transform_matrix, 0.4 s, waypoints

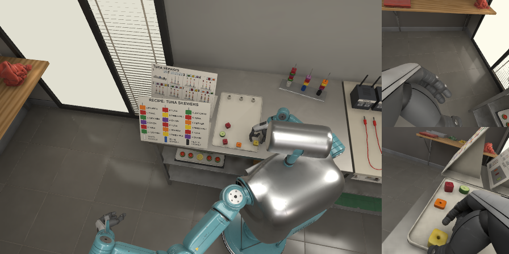R 359 -139 38, -34 31 -89, 67 74 0, 27, tips 15 18 124, 15 76 125, 6 43 74. L 218 684 340, 37 -64 -67, -52 -74 42, 36, tips 15 -21 125, 21 -72 126, 4 -72 125. Base. Camera -176 470 1433, 49 -19 -85, -45 -89 -6
right matrix: -0.656 0.674 -0.338 0.359 0.598 0.738 0.312 -0.139 0.460 0.002 -0.888 0.038; gripper: 0.027; thumb: 0.015 0.018 0.124; index: 0.015 0.076 0.125; middle: 0.006 0.043 0.074
left matrix: 0.770 -0.522 0.368 0.218 -0.195 -0.742 -0.642 0.684 0.608 0.422 -0.673 0.340; gripper: 0.036; thumb: 0.015 -0.021 0.125; index: 0.021 -0.072 0.126; middle: 0.004 -0.072 0.125
base: 0.000 0.000 0.000

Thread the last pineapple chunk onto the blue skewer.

right matrix: -0.657 0.674 -0.338 0.358 0.598 0.739 0.311 -0.139 0.459 0.002 -0.888 0.024; gripper: 0.014; thumb: 0.015 0.029 0.123; index: 0.015 0.064 0.124; middle: 0.006 0.043 0.073
left thumb: 0.015 -0.022 0.125; index: 0.021 -0.073 0.126; middle: 0.005 -0.073 0.125
